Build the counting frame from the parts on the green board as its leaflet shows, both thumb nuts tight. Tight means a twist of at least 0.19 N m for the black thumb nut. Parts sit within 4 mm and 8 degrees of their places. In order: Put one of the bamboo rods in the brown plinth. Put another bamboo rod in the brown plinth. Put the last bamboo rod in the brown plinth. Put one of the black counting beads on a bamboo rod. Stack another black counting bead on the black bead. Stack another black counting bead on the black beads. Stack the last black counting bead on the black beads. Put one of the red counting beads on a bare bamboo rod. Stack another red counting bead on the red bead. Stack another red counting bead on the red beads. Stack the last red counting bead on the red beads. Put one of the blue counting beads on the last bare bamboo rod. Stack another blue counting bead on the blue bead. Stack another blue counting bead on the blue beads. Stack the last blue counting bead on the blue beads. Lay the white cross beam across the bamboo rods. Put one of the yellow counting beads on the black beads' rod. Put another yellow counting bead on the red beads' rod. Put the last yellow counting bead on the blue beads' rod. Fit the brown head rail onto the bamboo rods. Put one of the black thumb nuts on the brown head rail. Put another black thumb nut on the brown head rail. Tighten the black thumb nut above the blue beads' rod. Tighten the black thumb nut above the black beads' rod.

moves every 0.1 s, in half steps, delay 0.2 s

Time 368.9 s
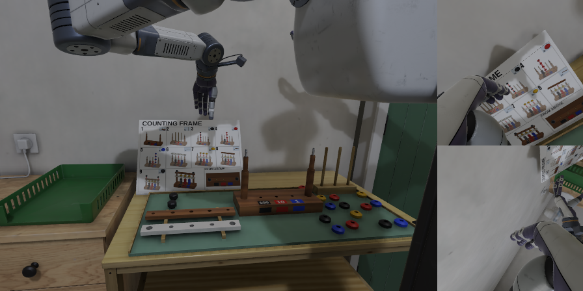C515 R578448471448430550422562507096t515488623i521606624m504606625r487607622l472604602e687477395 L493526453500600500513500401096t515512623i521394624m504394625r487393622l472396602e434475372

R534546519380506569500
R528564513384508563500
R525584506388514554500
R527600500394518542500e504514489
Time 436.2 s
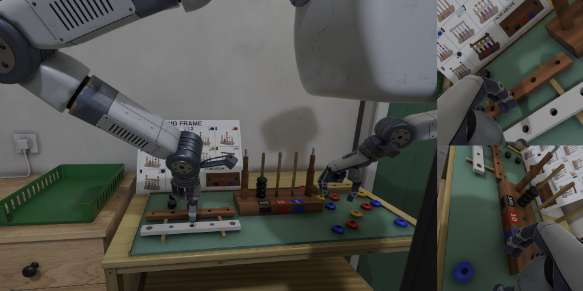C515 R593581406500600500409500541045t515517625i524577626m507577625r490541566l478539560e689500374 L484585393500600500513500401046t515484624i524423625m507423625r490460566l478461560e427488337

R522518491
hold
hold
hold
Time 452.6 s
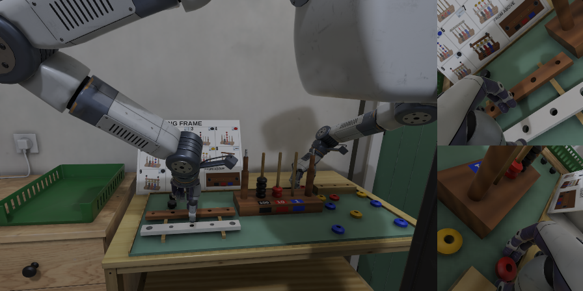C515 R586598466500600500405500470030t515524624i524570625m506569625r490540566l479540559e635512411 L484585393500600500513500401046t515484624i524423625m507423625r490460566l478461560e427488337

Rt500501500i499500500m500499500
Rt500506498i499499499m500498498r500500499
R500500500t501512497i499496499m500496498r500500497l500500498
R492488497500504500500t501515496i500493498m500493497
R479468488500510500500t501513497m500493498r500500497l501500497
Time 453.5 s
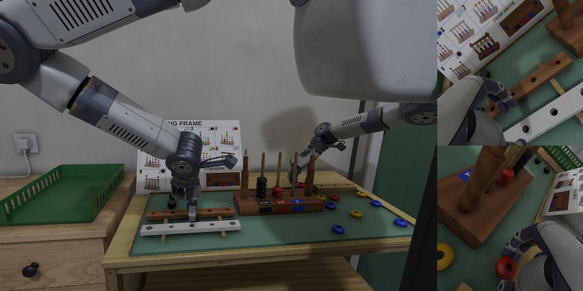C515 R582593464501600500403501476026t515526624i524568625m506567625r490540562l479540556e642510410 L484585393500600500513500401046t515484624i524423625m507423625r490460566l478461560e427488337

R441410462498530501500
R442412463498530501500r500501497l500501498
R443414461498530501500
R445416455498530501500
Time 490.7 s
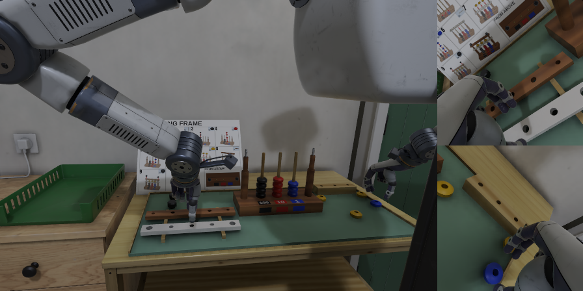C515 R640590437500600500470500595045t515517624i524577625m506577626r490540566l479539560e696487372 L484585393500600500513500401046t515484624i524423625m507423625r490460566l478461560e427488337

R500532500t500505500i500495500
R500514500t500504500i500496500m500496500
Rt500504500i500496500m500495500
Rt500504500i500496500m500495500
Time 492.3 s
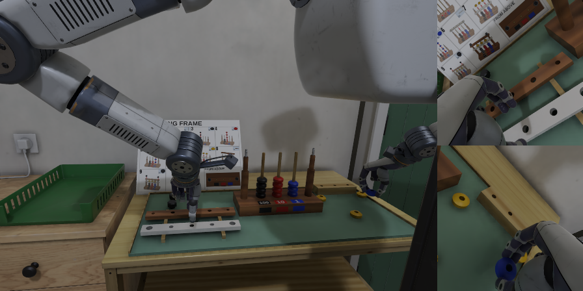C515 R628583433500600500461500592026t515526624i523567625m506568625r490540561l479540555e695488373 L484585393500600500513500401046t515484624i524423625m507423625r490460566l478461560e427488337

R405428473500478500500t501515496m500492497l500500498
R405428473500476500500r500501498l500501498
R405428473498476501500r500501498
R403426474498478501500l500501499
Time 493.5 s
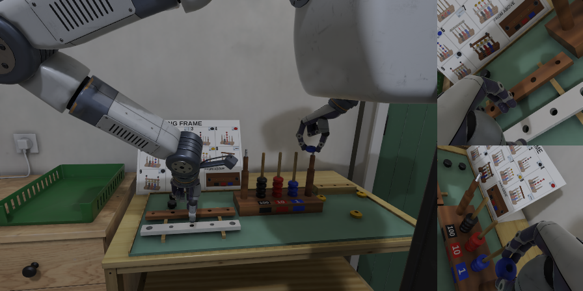C515 R571547430500600500424500565026t515526624i523567625m506568625r490542556l478542551e675494401 L484585393500600500513500401046t515484624i524423625m507423625r490460566l478461560e427488337

R486504511501496502500
hold
hold
hold
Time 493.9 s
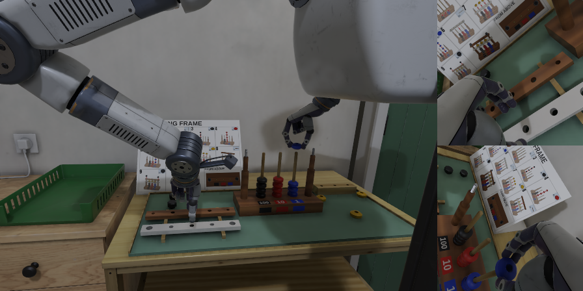C515 R565547435500600500421500561026t515526624i523567625m506568625r490542556l478542551e667495407 L484585393500600500513500401046t515484624i524423625m507423625r490460566l478461560e427488337

R500506500
R500512500
R502520499
R502526499
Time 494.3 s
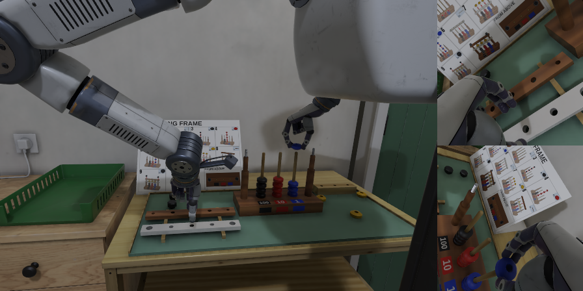C515 R565548435500600500421500561026t515526624i523567625m506568625r490542556l478542551e667495407 L484585393500600500513500401046t515484624i524423625m507423625r490460566l478461560e427488337

R500546500
R499566498
R501574497e492526488
R502570499t500510498i500495499m500494498r500501500
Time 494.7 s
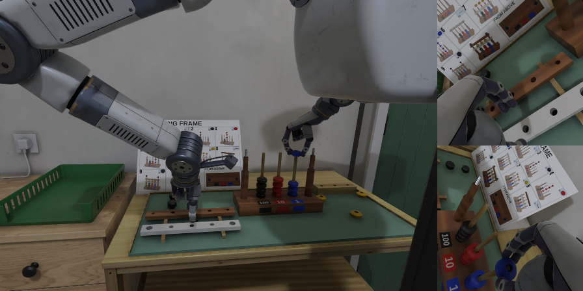C515 R565557435500600500421500561026t515526624i523567625m506568625r490542556l478542551e666499405 L484585393500600500513500401046t515484624i524423625m507423625r490460566l478461560e427488337

R502548499t500504499i500498499m500498499r500501500
R502524499t500499500i500501500m500501500r500499500
Rt500497500i500504500m500503500r500499500
Rt500495500i500505500m500505500
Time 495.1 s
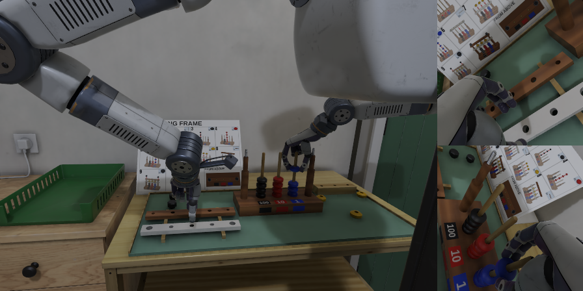C515 R565567435500600500421500561028t515525624i524567625m506568625r490543556l478542551e665503403 L484585393500600500513500401046t515484624i524423625m507423625r490460566l478461560e427488337

Rt500491500i500509500m500509500r500499504l500498504
Rt500494500i500507500m500506500l500499503
Ri500504500r500499507l501498505
Rl501499503
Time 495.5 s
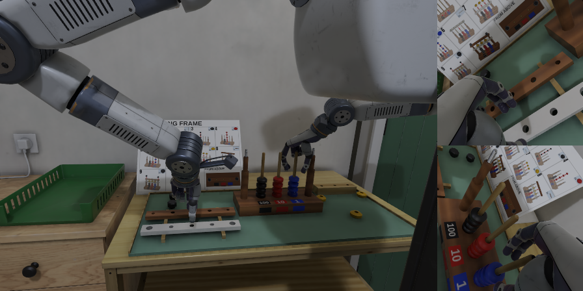C515 R565567435500600500421500561042t515518624i524575625m506576626r490541558l478540553e665503403 L484585393500600500513500401046t515484624i524423625m507423625r490460566l478461560e427488337

Rr500499504 L502512499
Rr500500502l500500502 L501534497
Rr500500502 L503548496t500497500i500501500m500501500l500500499e511528514
Rl500500502 L502550499t501489499i500505499m499504499r500500498l501500498e512528516
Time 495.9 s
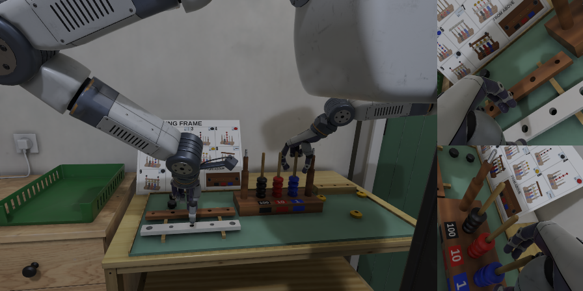C515 R565567435500600500421500561045t515517624i524577625m506577626r490540564l479539556e665503403 L484587393500600500513500401046t515484624i524423625m507423625r490460566l478461560e428488337

R498500501l500500502 L501538502t500495500i500505500m500504500r500500501l501500500
L500522500t500497500i500504500m500504500r500500501
Lt499498501i500503501m500503501l500500501
Li500504500m500504500
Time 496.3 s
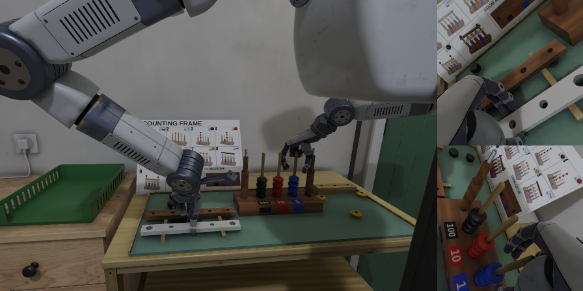C515 R565567435500600500421500561045t515517624i524577625m506577626r490540566l478539559e665503403 L484596393500600500513500401035t516477624i524428625m507427625r490460566l479461560e430494340

Lt500497500i500504500m500504500
Lt500495500i500505500m500505500
Lt500500499i501500500
Lt501492498i500503499m500502499r500500499l500500499
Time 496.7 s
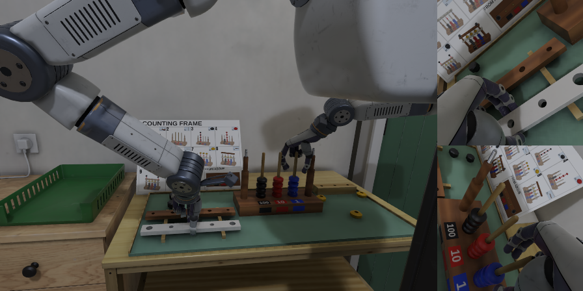C515 R565567435500600500421500561045t515517624i524577625m506577626r490540566l478539559e665503403 L485596393500600500513500401029t515475625i524431626m506431625r490460566l479461560e430494340

Lt501483495i499507498m500506497r500500497l500500497
Lt502476493i498511497m499509496
Lr500500497l501500497
R500496500 L500494500i498512497m499510497r500500497l501499498
R500470500500502500500 L505470502r500500497l501499498
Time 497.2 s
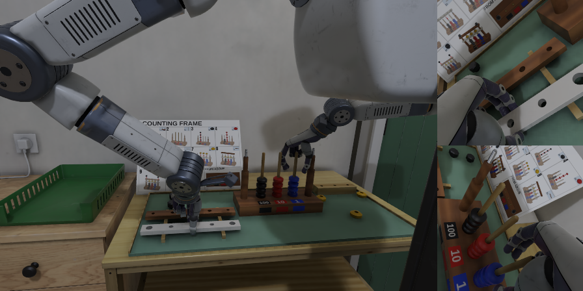C515 R565567435500600500421500561045t515517624i524577625m506577626r490540566l478539559e665503403 L484596393500600500513500401027t515473624i524432625m506431625r490460564l479461557e430494340

R502438499500504500500 L512440507r500500497l500500498
R504408500500508500500 L534422515
R511394504500510500500 L553416523r500499497l500500498
R532410511500514500500 L574426529
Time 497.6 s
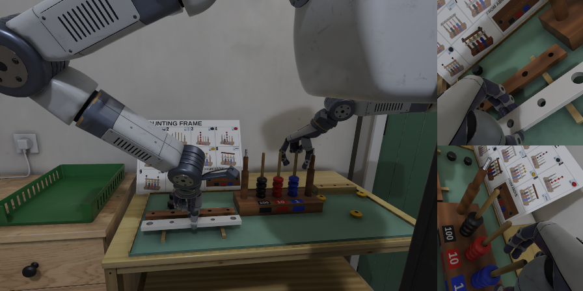C515 R565561435500600500421500562045t515517624i524577625m506577626r490540566l478539559e666501404 L486591393500600500513500401027t515473624i523432625m506432625r490460560l479460555e429492339

R556442520499516498500e542456491 L584438535e522530554
R577492527499516498500e554468469 L589442537i499511497m500510496r499499498l500499498e530540567
R588536531500516500500e556482455 L589442537e537542573
R587570529500516500500 L589444537e547544575
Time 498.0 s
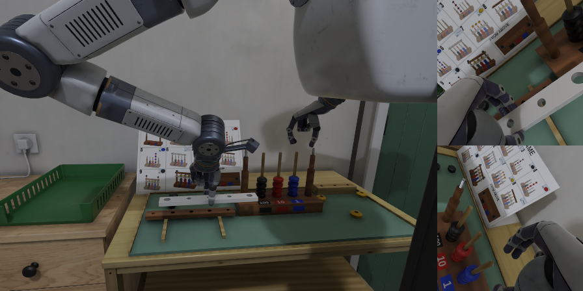C515 R573543437500600500428500570045t515517624i524577625m506577626r490540566l478539559e674491403 L501574399500600500513500401027t515473624i523432625m506432625r490459558l479460553e432496349

R579584526500516500500 L589444537r500498499l500499499e556544579
R564598522500514500500 L589444537e562540583
R548606517500514500500 L589444537e570536586
R531614509500514500500 L590442539e578530587
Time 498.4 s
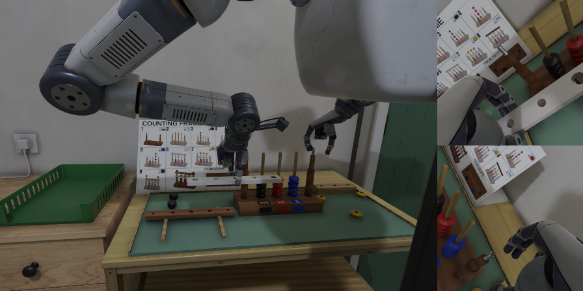C515 R588555442500600500435500576045t515517624i524577625m506577626r490540566l478539559e681491396 L517564406500600500513500401027t515473624i523432625m506432625r490458556l478459551e440502360

R518614505500514500500 L588444540e583524584
R507600501500510500500 L582448549e583512580
R500580500502508499500 L576450561e580502574
R500546500 L570456575e575492568
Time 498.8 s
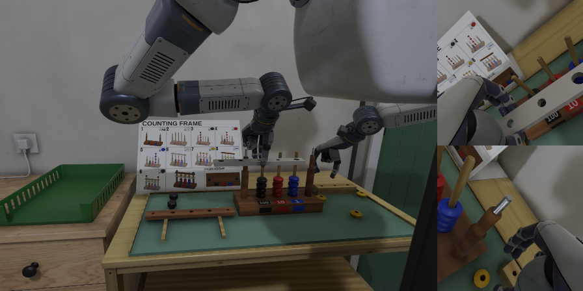C515 R595577445500600499443501582045t515517624i524577625m506577626r490540566l478539559e680499391 L534553413500600500513500401027t515473624i523432625m506432625r490457555l478458551e454508377

R500518500 L561466580e567486556
L543488566e547490537
L527506542
L511512519
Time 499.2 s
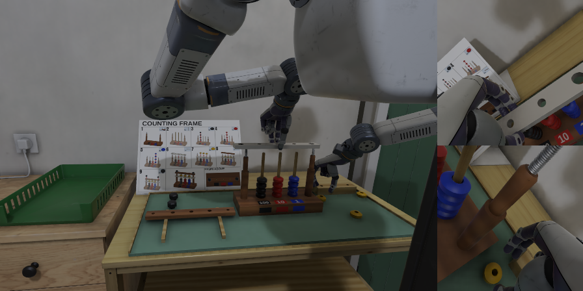C515 R595588445501600500446500584045t515517624i524577625m506577625r490540566l478539559e676505390 L548544427500600500513500401027t515473624i523432625m506432625r490457555l478458551e470508391

L503506507
hold
hold
hold
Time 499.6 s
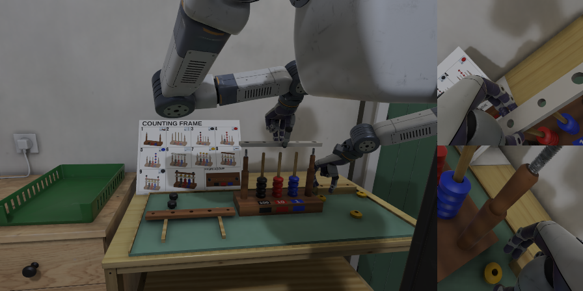C515 R595588445501600500446500584045t515517624i524577625m506577626r490540566l478539559e676505390 L552545433500600500513500401027t515473624i523432625m506432625r490457555l478458551e474507393

L500506500
L500512500500502500500
L500522500
L500524500t501479494
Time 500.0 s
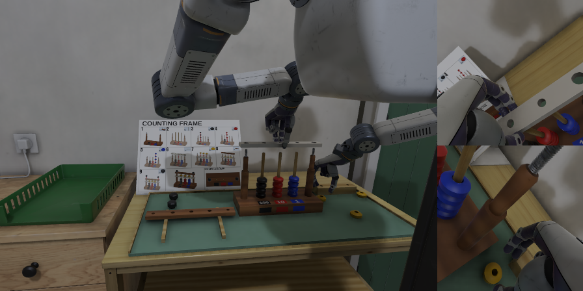C515 R595588445501600500446500584045t515517624i524577625m506577626r490540566l478539559e676505390 L552547433500600500512500401027t515473624i523432625m506432625r490457555l478458551e473508393

L500522500
L500516500
L502512499
L500510500
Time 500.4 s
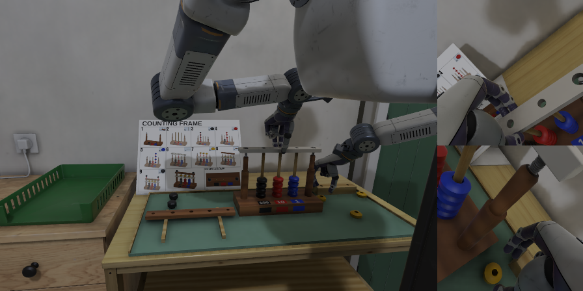C515 R595588445501600500446500584045t515517624i524577625m506577625r490540566l478539559e676505390 L552550433500600500512500401027t514474624i523432625m506432625r490457555l478458551e473509392

L500506500
hold
hold
L500502500501498497500
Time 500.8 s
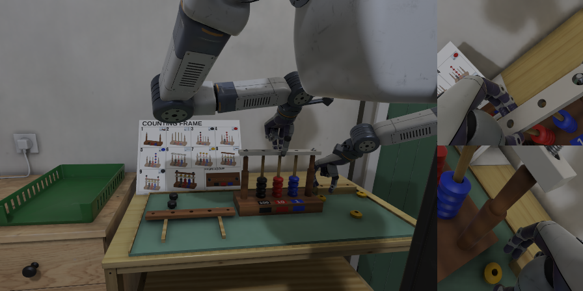C515 R595588445501600500446500584045t515517624i524577625m506577626r490540566l478539559e676505390 L552552433500600500512500401027t514474624i523432625m506432625r490457555l478458551e473510391

L502506499
L502512499
L500518500
L500532500
L500544500e503510492
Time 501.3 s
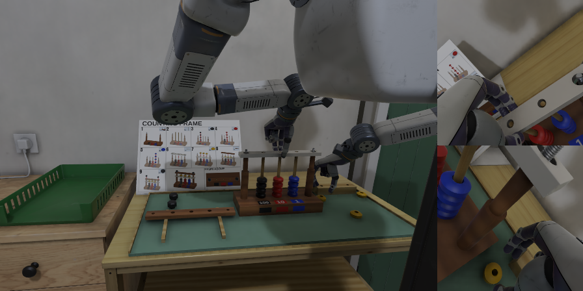C515 R595588445501600500446500584045t515517624i524577625m506577626r490540566l478539559e676505390 L552554433501600500513500401027t514474624i523432625m506432625r490457555l478458551e473511390

L500550500e503510492
L500548500t501483496i499508498m500507498
L500536500t500494499i500503499m500502499
L500520500t500501500i500499500m500499500
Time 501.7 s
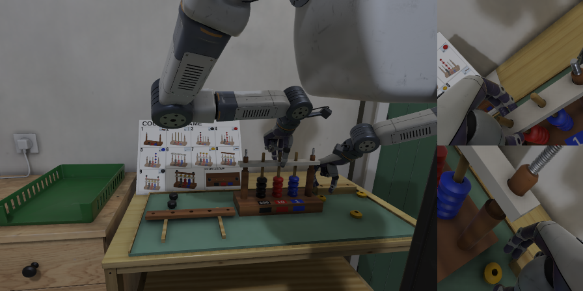C515 R595588445501600500446500584045t515517624i524577625m506577625r490540566l478539559e676505390 L552562433501600500513500401027t514474624i523432625m506432625r490457555l478458551e473513389

L500506500t500503500i500497500m500497500
Lt500504500i500495500m500495500
Lt500509500i500491500m500491500r500502504l501502504
Lt501507500i500494500m500494500l500501503
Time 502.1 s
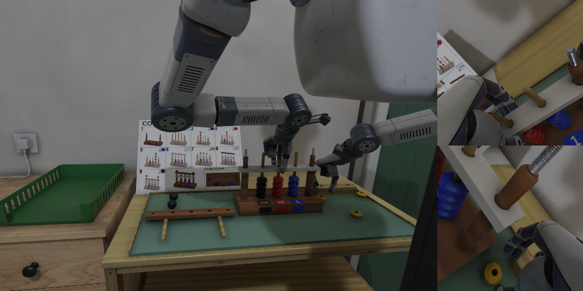C515 R595588445501600500446500584045t515517624i524577625m506577626r490540566l478539559e676505390 L552566433501600500513500401033t514477624i523429625m506429625r490457555l478458551e474515387

Lr500502507l501502506
Lr500500504l500501503
R500510500 Lr500500502l500500503
R500528500 Lr500500502l500500502
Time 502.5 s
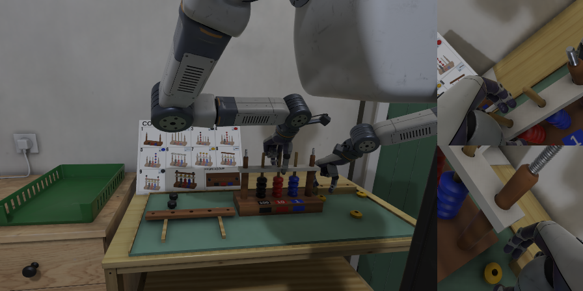C515 R595588445501600500446500584045t515517624i524577625m506577625r490540566l478539559e676505390 L552566433501600500513500401046t515484624i523423625m506423625r490459562l478460556e474515387

R498544501t500503500i500499500m500498500
R500552500t500508499i500496500m500496499r500500498l501500499 Lr500500502
R500542500t500505500i500495500m500495500r499500500l501500500 Lr500500502l501500501
R500522500t500504500i500495500m500495500r500500501
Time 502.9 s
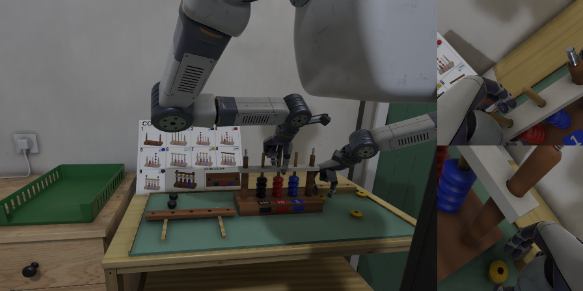C515 R595594445501600500446500584043t515518624i524576625m506576625r490540566l478539559e675508390 L552566433501600500513500401046t515484624i523423625m506423625r490459564l478461558e474515387

R500506500t500502500i500495500m500496500r500500501 L500500500
Rt500503500i500495500m500495500 Ll500500501
Rt500503500i500495500m500495500
Rt500503500i500498500m500495500
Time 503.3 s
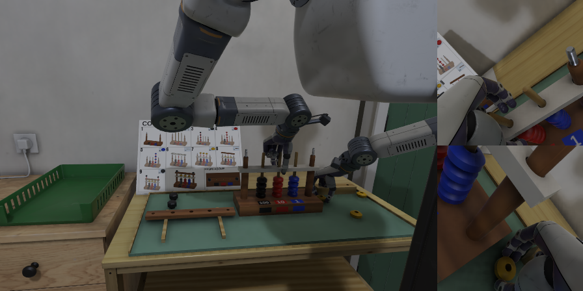C515 R595598445501600500446500584031t515524624i524570625m506570625r490540566l479539559e672511389 L552566433501600500513500401046t515484624i523423625m506423625r490459566l479461559e474515387

Rt500499500m500499500
Rt500505499i500497499m500499499r500500499
Rt501511498i499495499m500497498r500500497l500500498
R500496500t501514497i499494499m500495498 L500496500
R500472500r500500497l501500497 L497472499
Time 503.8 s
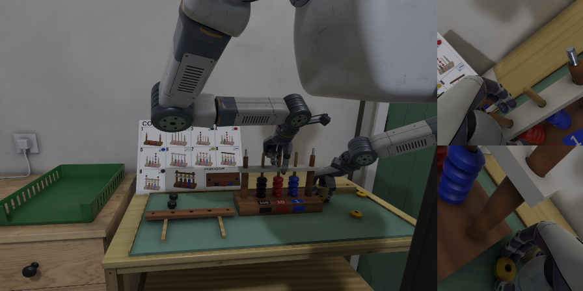C515 R595598445501600500446500584028t515524624i524567625m506567625r490540566l479539559e673511389 L552566433501600500513500401046t515484624i523423625m506423625r490459566l479461560e474515387

R498440501500502500500i499492498m500494498r500500497 L490442498
R498412501r500500497l501501498 L467426496e466468508
R500394500500502500500r500500497l500500498 L438430492e442460495
R500384500500502500500 L410462488498498501500e422464471
